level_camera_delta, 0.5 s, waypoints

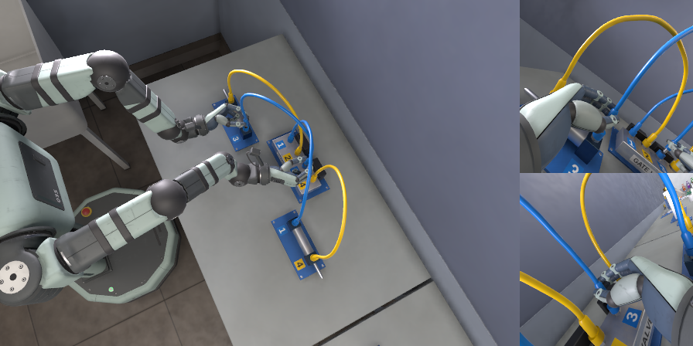R 181 911 334, 77 5 63, 64 -7 -77, 8, tips 13 29 104, 19 50 105, 6 49 105, -8 36 47. L -5 911 463, 94 -1 -34, -34 10 -94, 8, tips 13 -29 104, 20 -51 105, 4 -50 105, -8 -36 47. Base. Camera 1009, 4 95 31, 100 -5 0

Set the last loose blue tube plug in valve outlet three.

R500510500500500500492t501518493i499492497m499491496r500500500 L500510500500500500492t501484494i499507498m500508497r500500500 B500500500
